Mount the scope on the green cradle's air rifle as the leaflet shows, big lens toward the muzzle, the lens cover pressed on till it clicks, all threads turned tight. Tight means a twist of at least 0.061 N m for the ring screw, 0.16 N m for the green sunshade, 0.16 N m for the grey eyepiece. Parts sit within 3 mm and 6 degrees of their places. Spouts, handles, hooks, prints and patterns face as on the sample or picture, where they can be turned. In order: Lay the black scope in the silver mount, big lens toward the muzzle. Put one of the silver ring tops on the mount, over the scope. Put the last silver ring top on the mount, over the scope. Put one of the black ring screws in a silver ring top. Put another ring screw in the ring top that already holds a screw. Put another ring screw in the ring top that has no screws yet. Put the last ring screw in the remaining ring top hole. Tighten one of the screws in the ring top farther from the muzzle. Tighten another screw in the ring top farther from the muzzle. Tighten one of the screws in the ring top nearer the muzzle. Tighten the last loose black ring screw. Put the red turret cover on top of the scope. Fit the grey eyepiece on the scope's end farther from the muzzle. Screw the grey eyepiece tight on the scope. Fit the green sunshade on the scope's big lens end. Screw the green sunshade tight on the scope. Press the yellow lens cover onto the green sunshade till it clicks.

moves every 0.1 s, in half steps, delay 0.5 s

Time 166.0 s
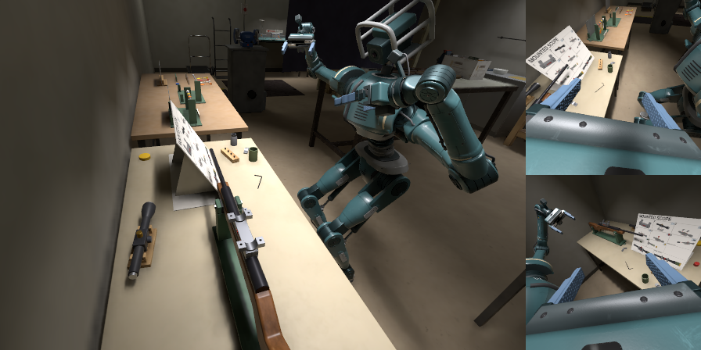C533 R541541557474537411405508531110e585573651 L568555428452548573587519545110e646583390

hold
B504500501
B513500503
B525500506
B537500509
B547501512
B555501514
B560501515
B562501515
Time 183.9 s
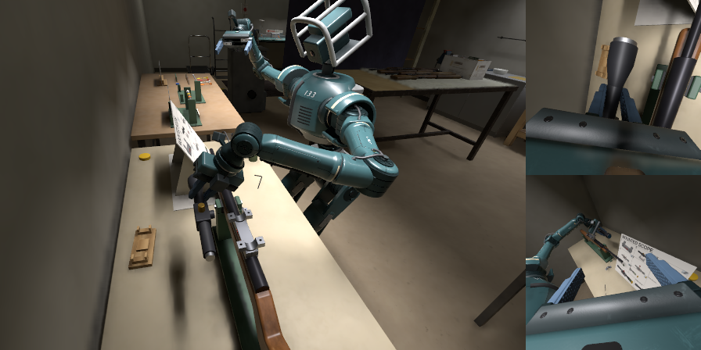C533 R473541526485537408402508520110e505573625 L472603375444583508581552528025e577575371

L517488495
L510492496
hold
L502498500498498500500
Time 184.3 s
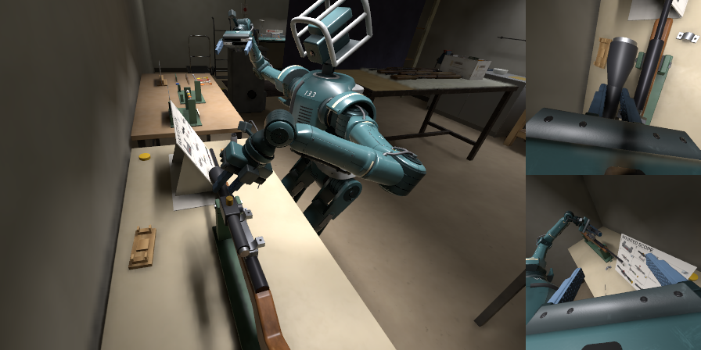C533 R473541526485537408402508520110e505573625 L485595371444583507581552528025e588574372

hold
L500498500
hold
hold
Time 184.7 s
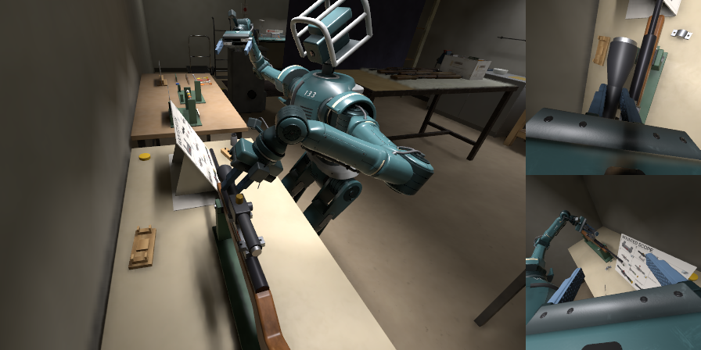C533 R473541526485537408402508520110e505573625 L488593370444583507581552528025e590574372

hold
L504502501
L506510501
L510522498
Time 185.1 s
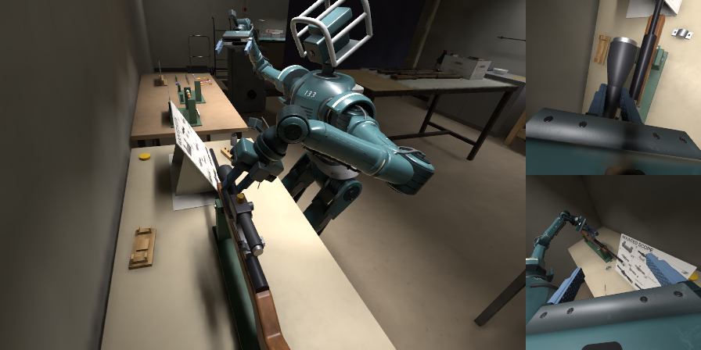C533 R473541526485537408402508520110e505573625 L488593370444583506580552528025e590574372

L514528498
L514532498500500498500
L510530498
L506526499
L502518500
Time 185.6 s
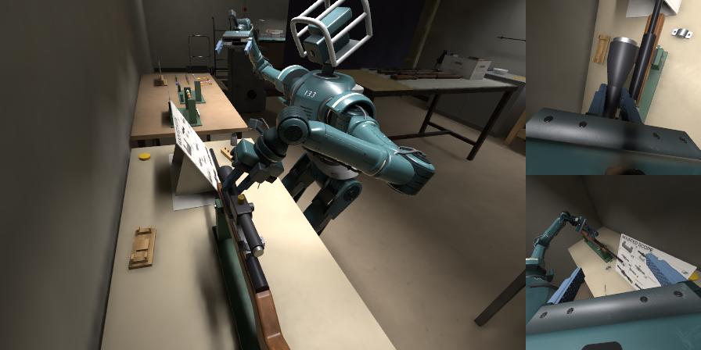C533 R473541526485537408402508520110e505573625 L489595370444582506580552528025e592574372

L502516500
L502514500
L502510500
L500504500
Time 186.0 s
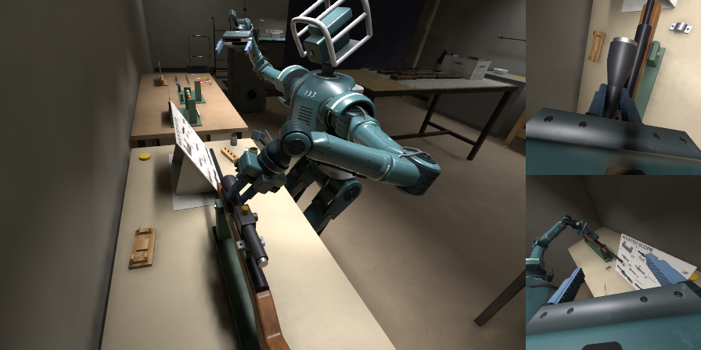C533 R473541526485537408402508520110e505573625 L492602370444583507581552529025e595574373

hold
hold
hold
L500502500
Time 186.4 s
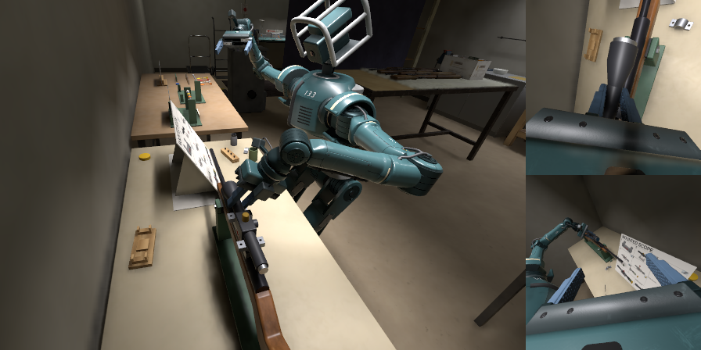C533 R473541526485537408402508520110e505573625 L492606370445583507581552528025e596575373

hold
L502502500
hold
hold
L500504500500500500517
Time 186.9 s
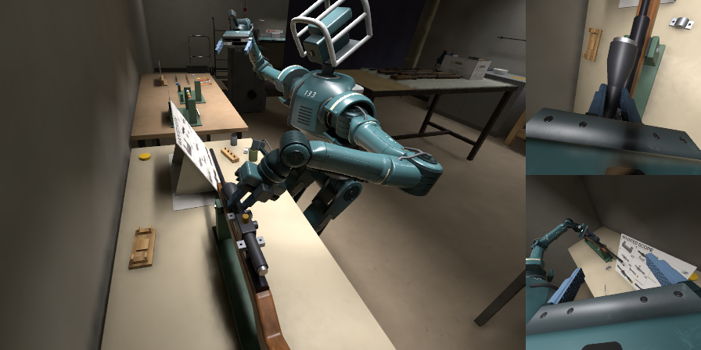C533 R473541526485537408402508520110e505573625 L492607370444583507581552528025e596575373

hold
hold
hold
hold
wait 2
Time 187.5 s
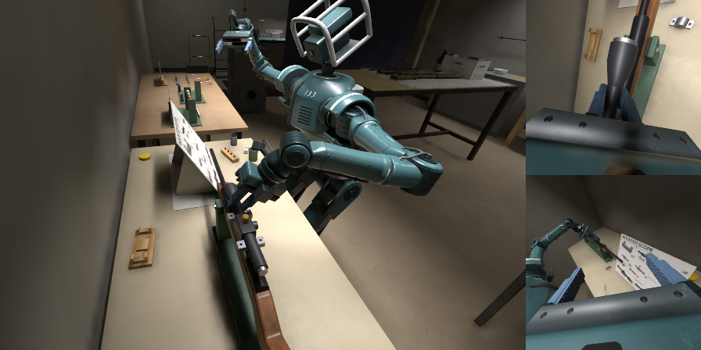C533 R473541526485537408402508520110e505573625 L492607370444583507581552528032e596575373

hold
L502494500
L504486499
L508474501
L511466504
L509464517504498497500
L502470534505496495500
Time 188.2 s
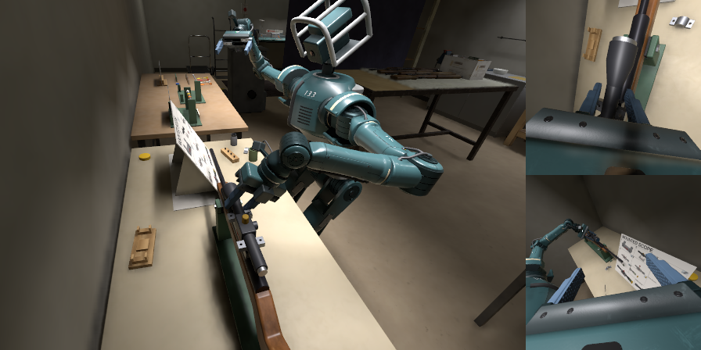C533 R473541526485537408402508520110e505573625 L492607370444583506581552528042e596575373

L491484558509492492500
L484498578511488490500
L481510592512486488500
L480518599514484488500e449500496
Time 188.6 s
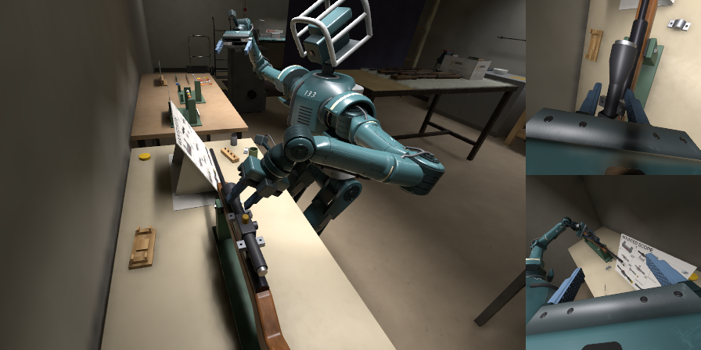C533 R473541526485537408402508520110e505573625 L494601371444583507581552529042e597574373

Re505498503 L482524600514484488500e447496497
L484526602513482490500
L486526600513482492500
L488528599513482492500
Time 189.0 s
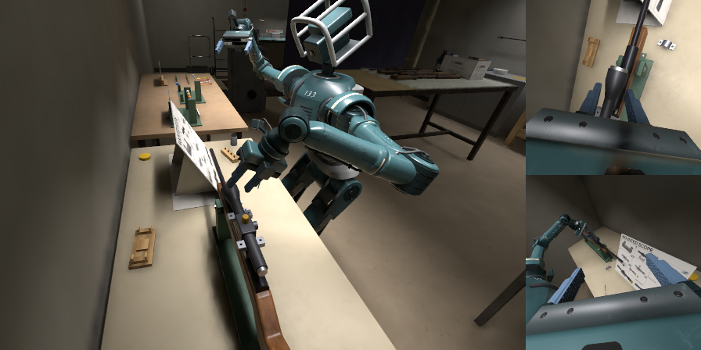C533 R473541526485537408402508520110e505573625 L492599385449586509581544538042e589574372

L488530599513480494500
L488530599513480496500e429506512
L490532599512480496500e429504514
L490532599512480498500
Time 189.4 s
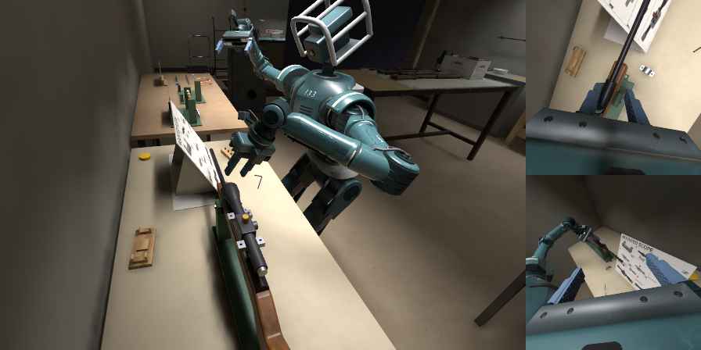C533 R473541526485537408402508520110e506573625 L488604407455589511579533552042e576574371

L490534599512480500500
L492536599512480500500
L489536595510480500500
L489540595511480502500
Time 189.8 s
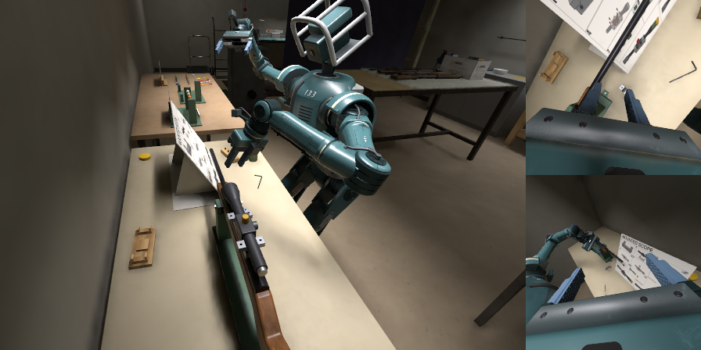C533 R473541526485537408402508520110e505573625 L485610430458590513571524566042e561576374

L487542595511480504500
L489544591511480506500
L489542579509482507500e442532556
L488534565509486505500
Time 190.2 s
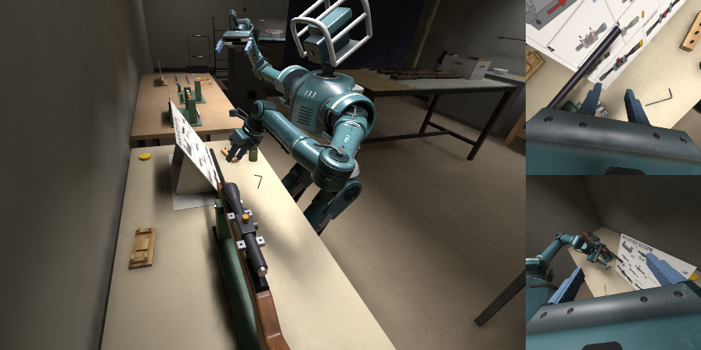C533 R473541526484537408402508520110e505573625 L483618451456589513560518578042e542580381

L491524546507490503500
L496516527
L498508512502498502500
hold
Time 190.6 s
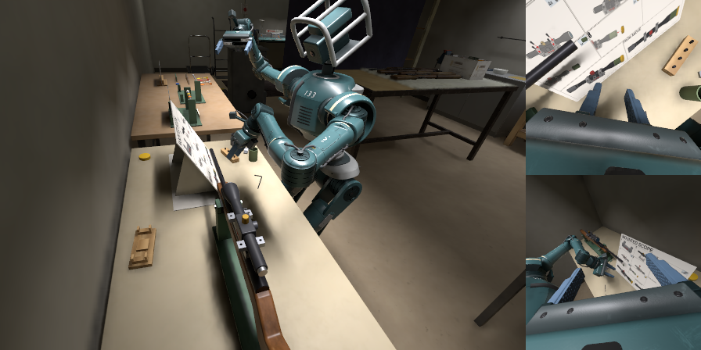C533 R473541526484537408402508520110e505573625 L480628472451586513547514587042e526588394

L500500500500500500500
hold
hold
B496496500
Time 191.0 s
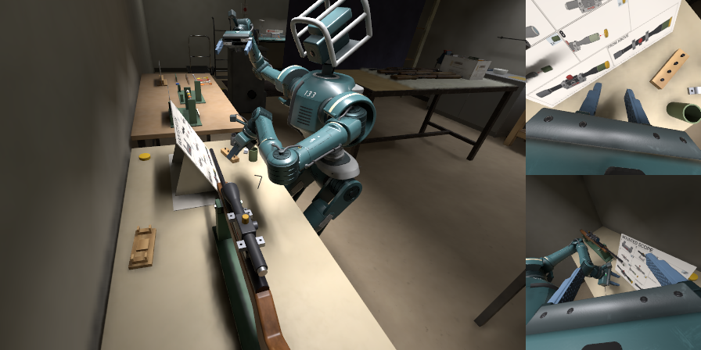C533 R473541526485537408402508520110e505573625 L478633481449585513541512590042e522592400

B488488500
B480480500
B474474500
B471471500
B470470500
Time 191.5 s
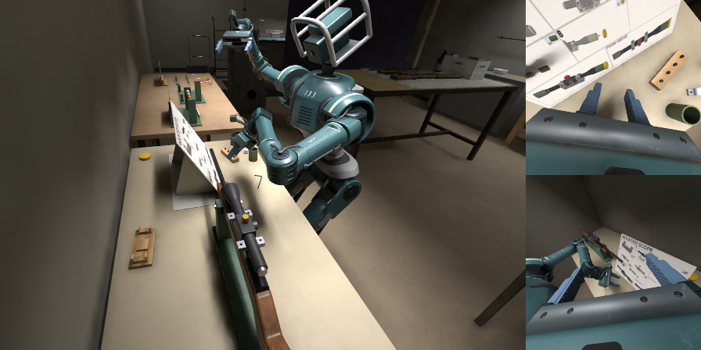C533 R473541526485537408402508520110e505573626 L479633481448585513541511590042e522592401

B472472500
B476476500
L500500498 B483482499
B491490499
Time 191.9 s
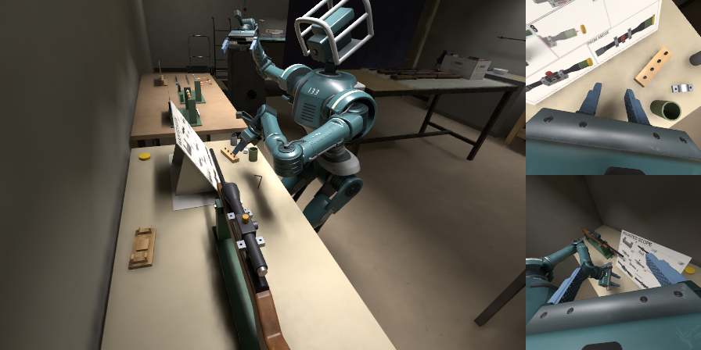C533 R480541540485537408402508520110e512573639 L485633495448585513541511590042e528592415

hold
hold
hold
hold
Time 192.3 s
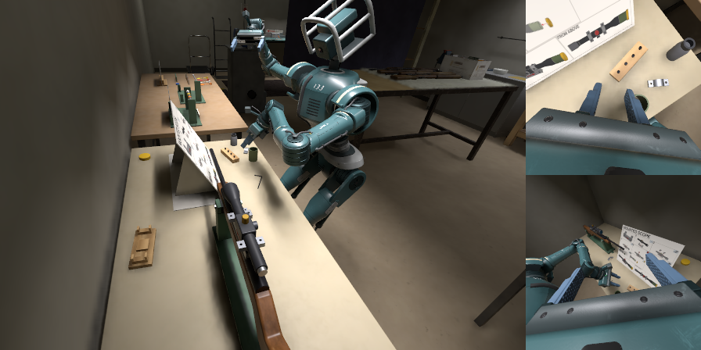C533 R486541555484537408402508520110e518573653 L492632509448585513541512590042e535592429

hold
hold
L501504508502498500532
L501506520502496500500
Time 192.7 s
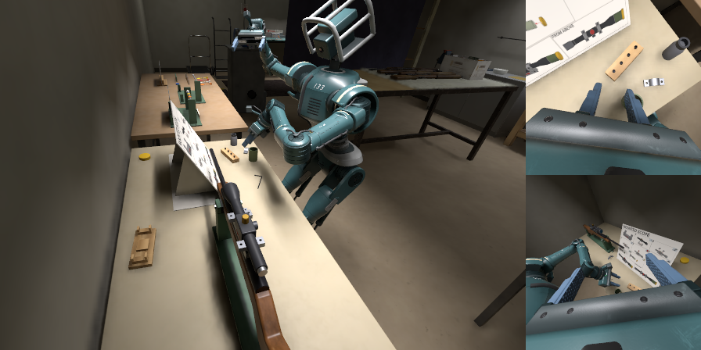C533 R486541555484537408402508520110e519573654 L492633510448585513541511590042e535592429

L502514536504490497500
L503520552505486495500
L504526570507482495500
L505530578509478494500
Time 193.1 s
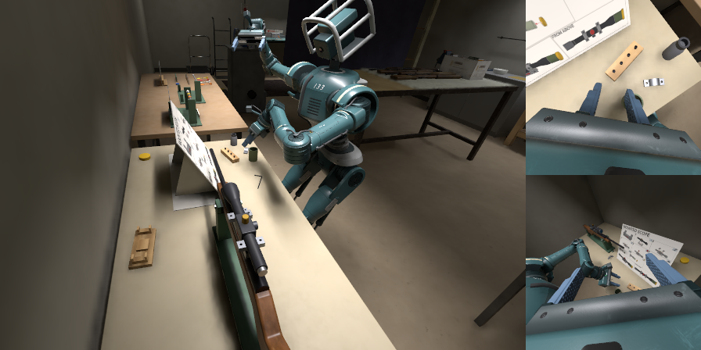C533 R486541555484537408402508520110e519573654 L492633511448585513541511591047e535592430

L508528572507478493500
L507526558505480493500
L507522541504486497500
L505518528504490497500
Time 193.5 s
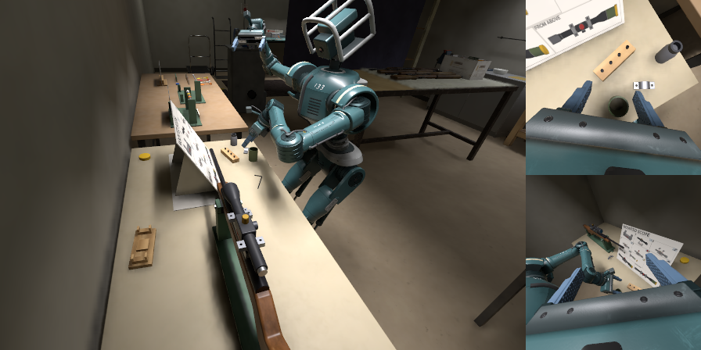C533 R486541555484537408402508520110e519573654 L492637522450586511532506595074e528597441

L503514516
L501510508502496500500
L501506504
L500504502
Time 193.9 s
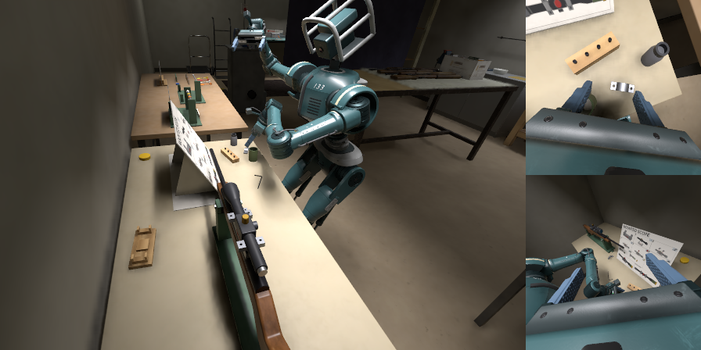C533 R486541555484537408402508520110e519573654 L494643535452587507517501598074e524603456

hold
hold
hold
hold
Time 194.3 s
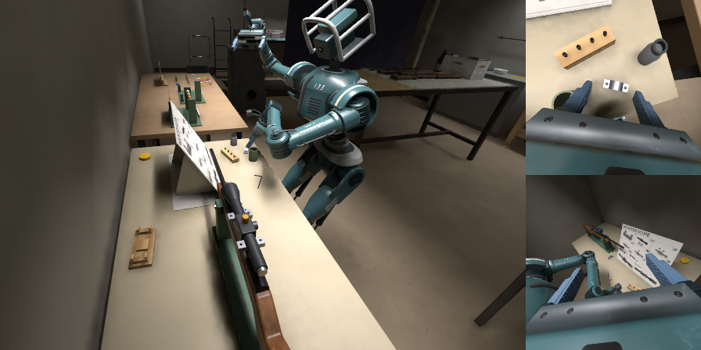C533 R486541555484537408402508520110e519573654 L494645538452588507514500599074e524605459

hold
L498508502
L493516507
L487528510500502498500
L484538511
L485538509
L489532506
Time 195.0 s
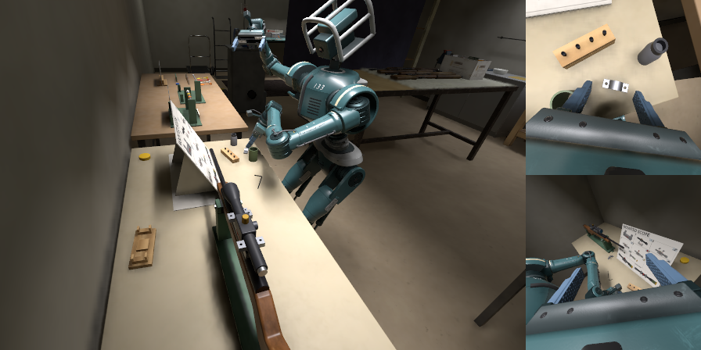C533 R486541555484537408402508520110e519573654 L494646538452588507514500599074e524605459

L492522503
L494514501
hold
hold
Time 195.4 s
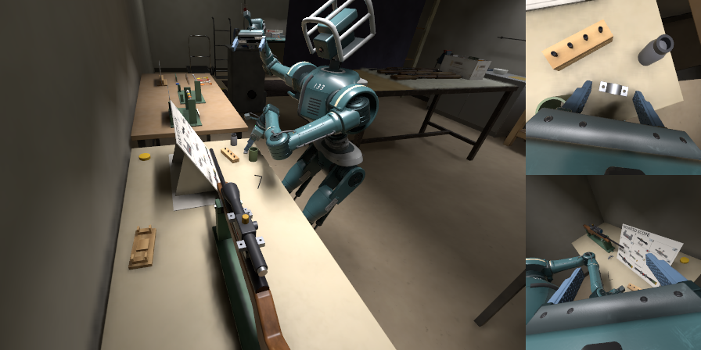C533 R486541555484537408402508520110e519573654 L491653540453588507515500599074e525608461

L498504500500500500460
L498504500500500500460
L498504500500500500460
L500504498500500500460
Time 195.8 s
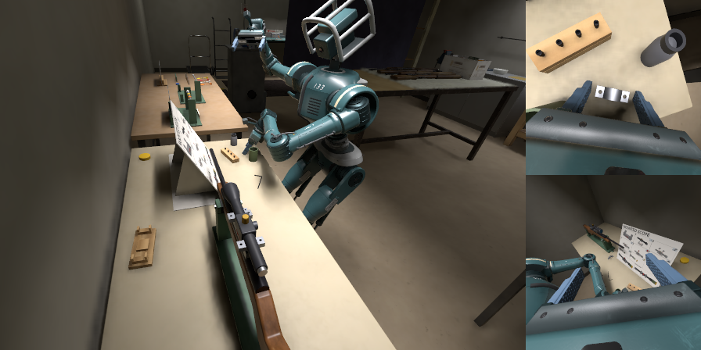C533 R486541555484537408402508520110e519573654 L490656540453588507515500599074e525609462

L500504498500500500490
L500504498500500500490
L500504498500500500490
hold
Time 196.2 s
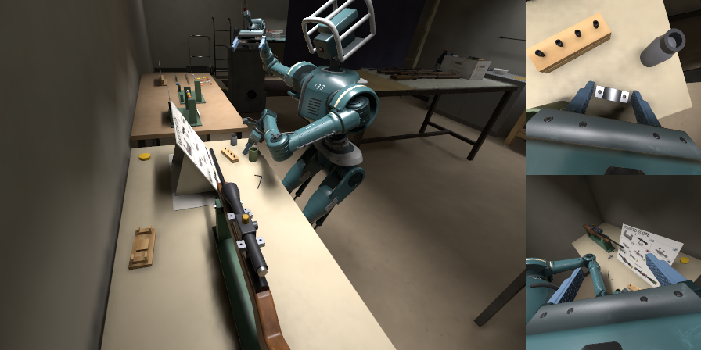C533 R486541555484537408402508520110e519573654 L490656541453588507515500599058e525609462

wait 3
L500498498
L500492498
L497476496
L497462494
L490450486505502505500
L481438471508502511500
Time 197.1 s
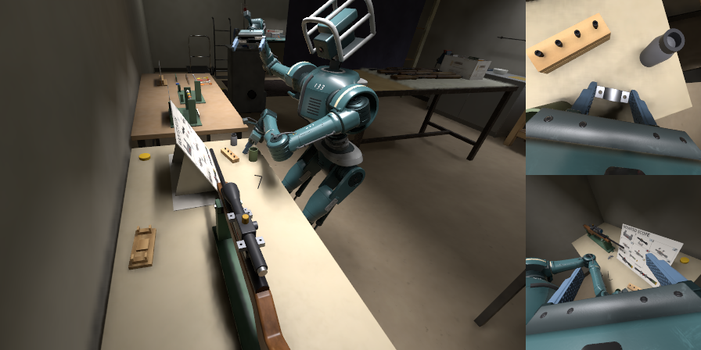C533 R486541555484537408402508520110e519573654 L490656541453588507515500599057e525609462

L470432456513504516500
L463428445515506520500
L457428436518506521500e529470408
L456428432520506521500
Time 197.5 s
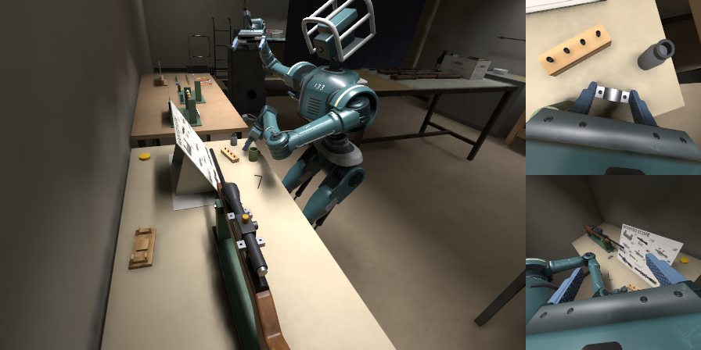C533 R486541555484537408402508520110e519573654 L489649539451587509516499599057e524606459

L456430430521504519500
L456432428521502519500
L455434426523502516500
L457436426523500515500
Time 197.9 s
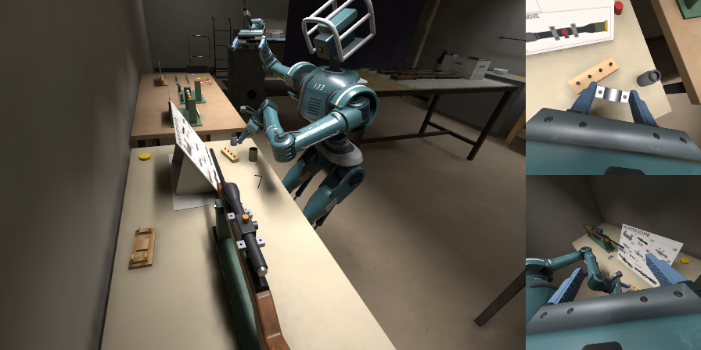C533 R486541555484537408402508520110e519573654 L481633527440578520520490598057e528600443

L459440422524498512500e556484444
L460442419524496510500e553482451
L462442417523494506500e546482460
L464446415525492502500e541482467
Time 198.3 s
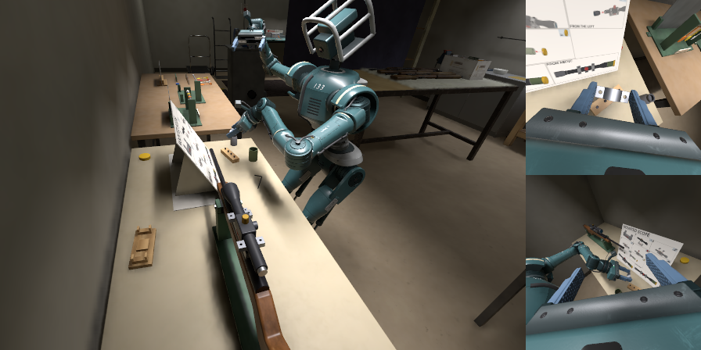C533 R486541555484537408402508520110e519573654 L471618511431564534525477594057e540596425

L467448412524490498500e538480471
L471448410522486496500e529478479
L475450409519482493500
L480456406518480487500
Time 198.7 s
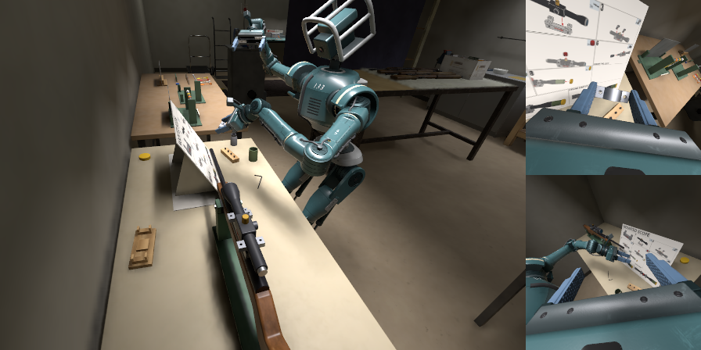C533 R486541555484537408402508520110e519573654 L462605493425552542524462589057e551592415

L487458407515478483500
L493460408513474482500
L498466411513472480500
L502472416511472478500
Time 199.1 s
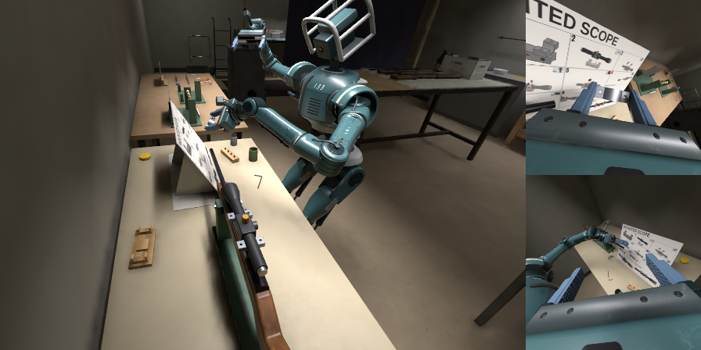C533 R486541555484537408402508520110e519573654 L456593473422547542514447583057e558588409

L507474422507470479500
L510478425505470479500
L514484427504470477500
L517486428502470477500
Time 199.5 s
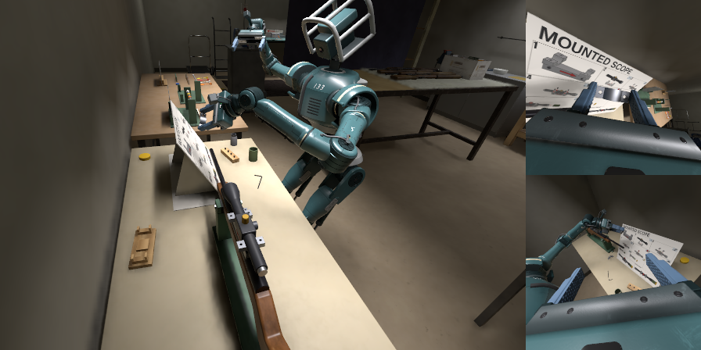C533 R486541555484537408402508520110e519573654 L454585453422553533490437577057e561582407

L519488432501470480500
L520492434501470480500
L521494434498470478500
L524496437498470478500e500470502
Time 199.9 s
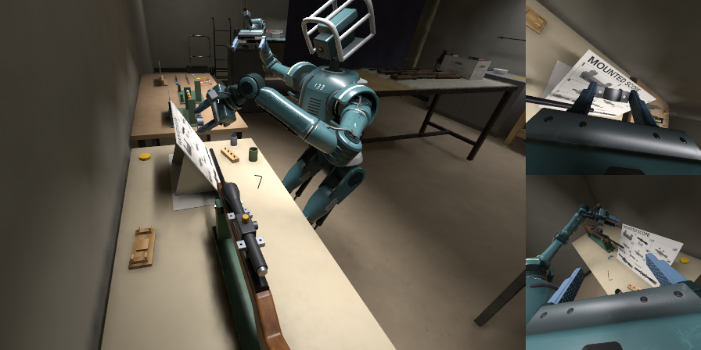C533 R486541555484537408402508520110e519573654 L456580436426565519463437568057e562576407

L526498439499468480500
L528502439497468480500
L528504439497468480500
L531506440497468480500
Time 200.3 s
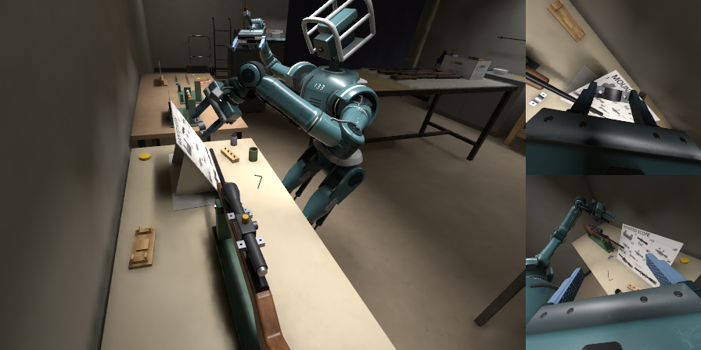C533 R486541555484537408402508520110e519573654 L461578420435576503438445557057e562571407

L533508440495470481500
L533510442495470481500
L533512442495468483500
L533514444493468483500
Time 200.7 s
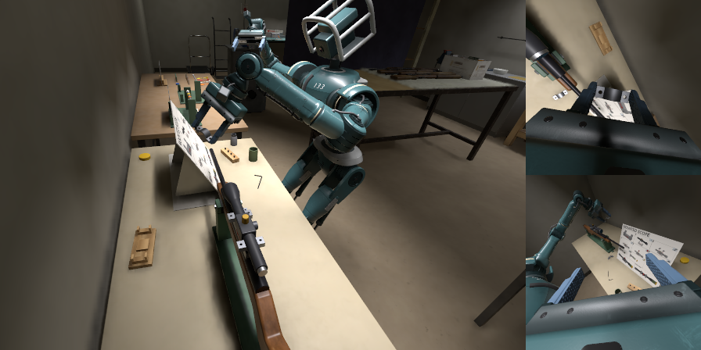C533 R486541555484537408402508520110e519573655 L467578407449585488419457540057e562566407

L535516444493468481500
L537518443493468481500
L538522445491468483500
L538524445491468483500
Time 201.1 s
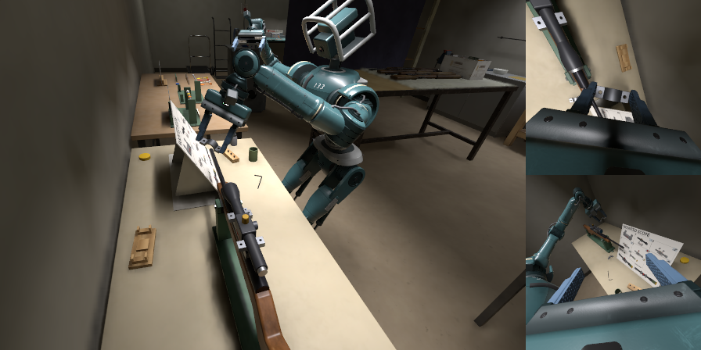C533 R486541555484537408402508520110e519573654 L475580394466591474406471520057e561563408

L538526445491468483500
L538526447491470483500
L535526452491472485500
L530522459492476487500
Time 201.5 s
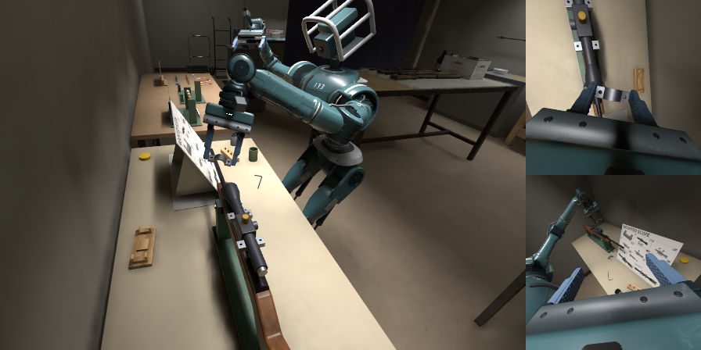C533 R486541555484537408402508520110e519573654 L483584381487592463401485497057e559562409

L522516472494484491500
L514508484497490494500
hold
L500500498
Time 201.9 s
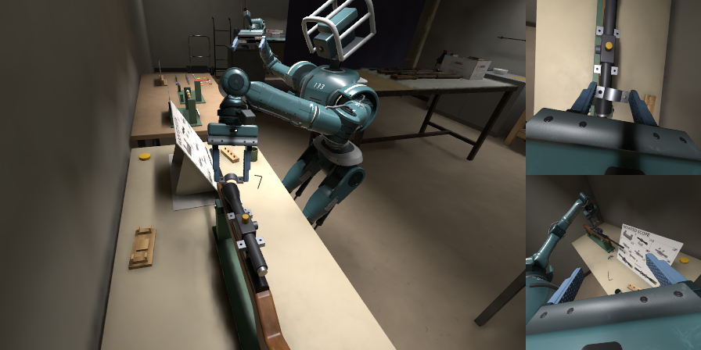C533 R486541555484537408402508520110e519573654 L492589369508590457403496475057e557563410

hold
hold
hold
L502506498
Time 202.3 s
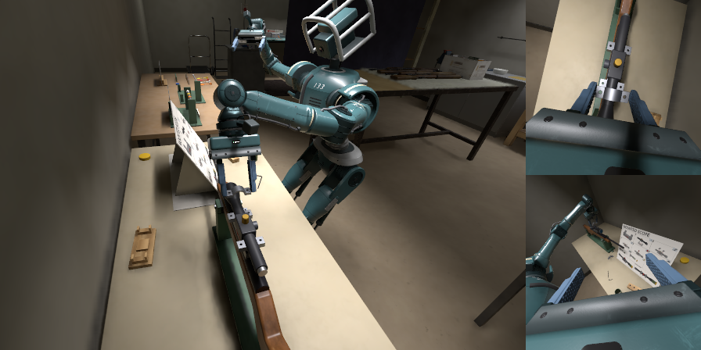C533 R486541555484537408402508520110e519573654 L495592365516588455406500466057e555563411

L503512493
L504520489
L506526485
L506530485500502500500
L504528487
L503524493
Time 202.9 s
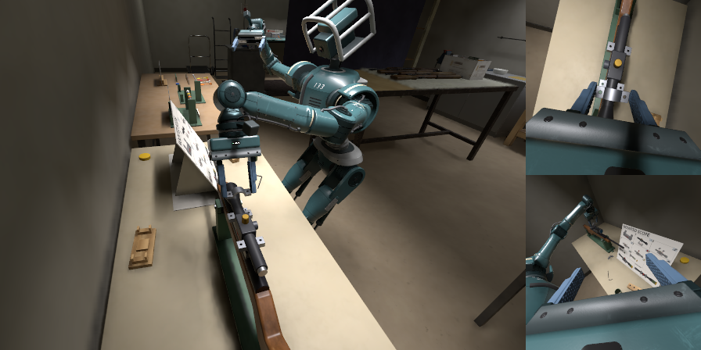C533 R486541555484537408402508520110e519573654 L495593364516588455406500466057e556564411

L499522496
L500518498
L500514500
L500510500
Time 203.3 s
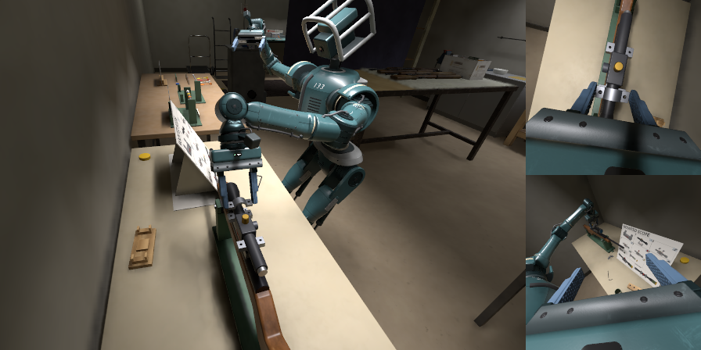C533 R486541555484537408402508520110e519573654 L496599361516588455405500467057e557567409

L500506500
L500504500
hold
hold
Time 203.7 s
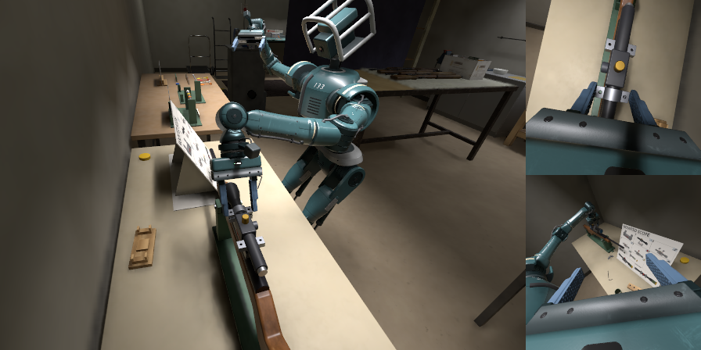C533 R486541555484537408402508520110e519573654 L496603361516588455406500467057e558568409

L500504500500500500517
hold
hold
L500500500
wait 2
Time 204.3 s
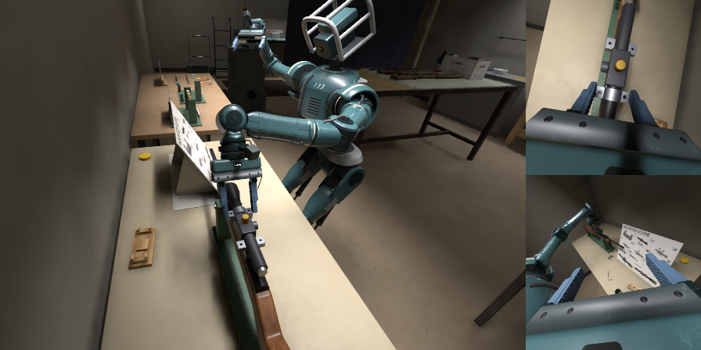C533 R486541555484537408402508520110e519573654 L496604361516588455405500467060e558569409

L498494502
L499488504
L497476507
L497466509
L498464511
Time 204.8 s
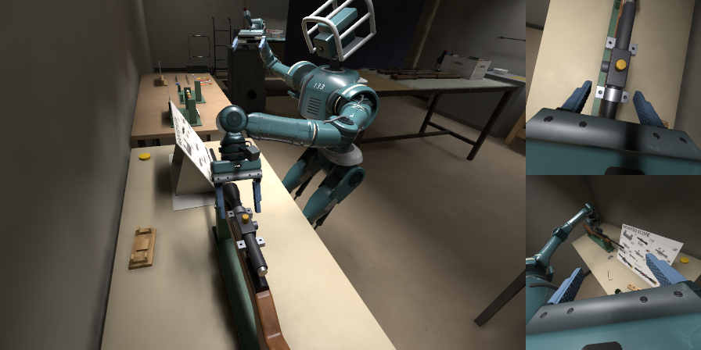C533 R486541555484537408402508520110e519573654 L496604361516588455405500467074e558569409

L497466509
L499474506
L499484504
L498492502
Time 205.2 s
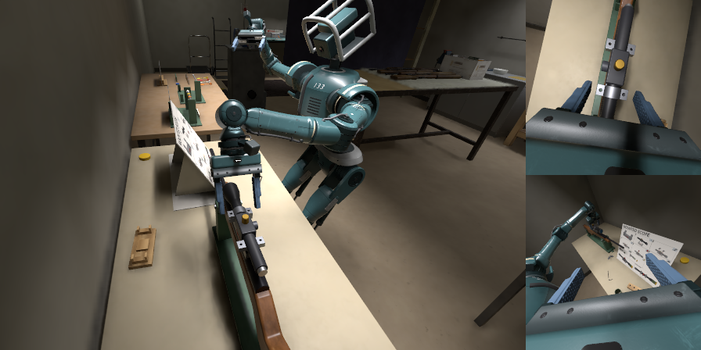C533 R486541555484537408402508520110e519573654 L496599362516588455405500467074e557567409

hold
hold
hold
Le504492501
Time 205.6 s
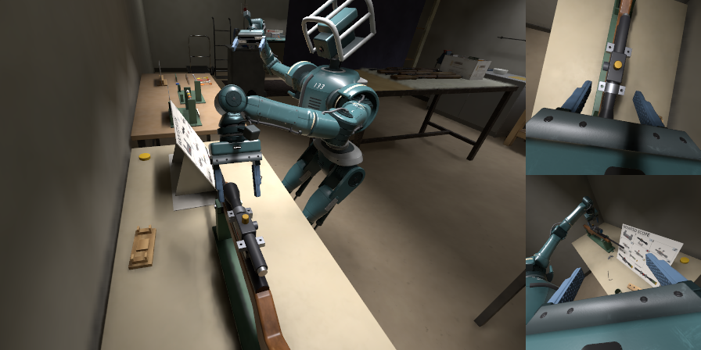C533 R486541555484537408402508520110e519573654 L495593364516588455405500467074e556564410

Le506482501
Le504478501
Le507474503
Le505474503
Le505474505
